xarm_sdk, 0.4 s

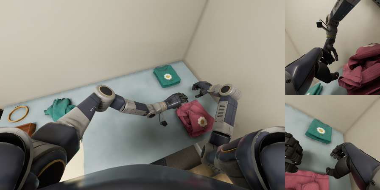R 503 -370 118, 8 12 -99, 99 9 9, 41, tips 15 19 124, 21 75 125, 4 75 125, -13 75 122, -28 77 110. L 426 -271 107, 29 -76 -58, -20 55 -81, 38, tips 15 -21 124, 21 -73 125, 4 -73 125, -13 -74 121, -27 -76 109. Base. Head 0 58. Camera 103 -2 730, 53 0 -85, 0 -100 0
right.set_servo_cartesian([502.7, -369.8, 118.2, 174.9, -6.2, 95.9])
right.set_gripper_position(364)
right.move_thumb(15.1, 18.9, 124.1)
right.move_index(20.6, 75.2, 125.1)
right.move_middle(3.7, 74.8, 125.3)
right.move_ring(-12.6, 75.4, 122.1)
right.move_little(-27.9, 76.9, 109.6)
left.set_servo_cartesian([426.5, -270.8, 106.8, -125.6, 0.2, -159.2])
left.set_gripper_position(334)
left.move_thumb(15.1, -20.5, 124.3)
left.move_index(21.0, -73.3, 125.4)
left.move_middle(4.3, -73.4, 125.2)
left.move_ring(-12.5, -74.0, 121.2)
left.move_little(-27.4, -75.6, 109.2)
base.move(0.0, 0.0, 0.0)
head.move(-0.1, 58.0)

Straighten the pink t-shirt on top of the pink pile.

right.set_servo_cartesian([488.0, -381.1, 130.6, 174.5, -5.8, 97.3])
right.set_gripper_position(392)
right.move_thumb(15.1, 17.2, 124.1)
right.move_index(20.6, 76.7, 125.1)
right.move_middle(3.7, 76.3, 125.3)
right.move_ring(-12.6, 76.9, 122.1)
right.move_little(-27.9, 78.4, 109.6)
left.set_servo_cartesian([421.0, -258.4, 117.0, -130.4, -0.5, -155.9])
left.set_gripper_position(388)
left.move_thumb(15.1, -17.3, 124.3)
left.move_index(21.0, -76.3, 125.4)
left.move_middle(4.3, -76.3, 125.2)
left.move_ring(-12.5, -77.0, 121.2)
left.move_little(-27.4, -78.5, 109.1)
base.move(-0.2, 0.0, 0.0)
